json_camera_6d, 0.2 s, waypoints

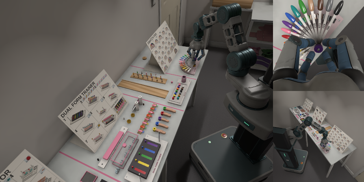R 473 -269 1471, 10 72 69, 80 36 -49, 37, tips 0 -28 157, 28 0 157, 0 28 157, -28 0 157. Base. Camera 1721, -10 -73 -68
{"arm": {"position": [0.473, -0.269, 1.471], "rotation": [0.596, -0.595, 0.539, 0.797, 0.355, -0.489], "gripper": 0.037, "thumb": [0.000, -0.028, 0.157], "index": [0.028, 0.000, 0.157], "middle": [0.000, 0.028, 0.157], "ring": [-0.028, 0.000, 0.157]}, "base": [0.000, 0.000, 0.000]}

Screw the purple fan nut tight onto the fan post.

{"arm": {"position": [0.473, -0.269, 1.471], "rotation": [0.502, -0.631, 0.592, 0.859, 0.286, -0.425], "gripper": 0.036, "thumb": [0.000, -0.028, 0.157], "index": [0.028, 0.000, 0.157], "middle": [0.000, 0.029, 0.157], "ring": [-0.028, 0.000, 0.158]}, "base": [0.000, 0.000, 0.000]}
